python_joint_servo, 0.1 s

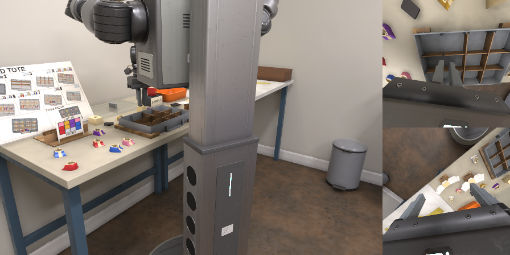R joints -26 135 29 125 -61 29 154, 412 -388 315, 0 0 -100, 0 100 0, 110. L joints 100 7 -114 123 -66 -4 32, 380 73 107, 1 0 -100, 15 -99 0, 13. Torso joints 753. Base. Camera -782 494 425, 82 -47 -33, -50 -87 1
right.servo_j([-0.452, 2.355, 0.500, 2.177, -1.064, 0.498, 2.683])
right.gripper.move(0.110)
left.servo_j([1.742, 0.114, -1.986, 2.147, -1.148, -0.071, 0.562])
left.gripper.move(0.013)
torso.move(0.753)
base.move(0.000, 0.000, 0.000)

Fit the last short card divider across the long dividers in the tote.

right.servo_j([-0.450, 2.355, 0.500, 2.177, -1.065, 0.500, 2.683])
left.servo_j([1.782, 0.259, -2.024, 2.254, -1.137, -0.081, 0.274])
